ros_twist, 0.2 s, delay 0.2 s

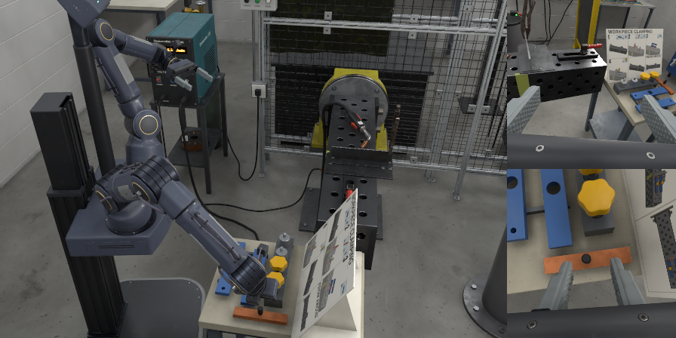R 472 -449 136, 15 50 -85, 96 -27 1, 40. L 263 338 426, 76 -57 -30, -58 -81 6, 110. Base. Camera 453 -1399 1177, 0 83 -55, 100 -2 -2

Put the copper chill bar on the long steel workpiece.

right_twist: {linear: {x: 0.000, y: 0.000, z: 0.000}, angular: {x: -0.02, y: -0.02, z: 0.03}}
right_gripper: {position: 0.040}
left_twist: {linear: {x: 0.000, y: 0.000, z: 0.000}, angular: {x: 0.00, y: 0.00, z: 0.00}}
left_gripper: {position: 0.110}
cmd_vel: {linear: {x: 0.000, y: 0.000}, angular: {z: 0.00}}
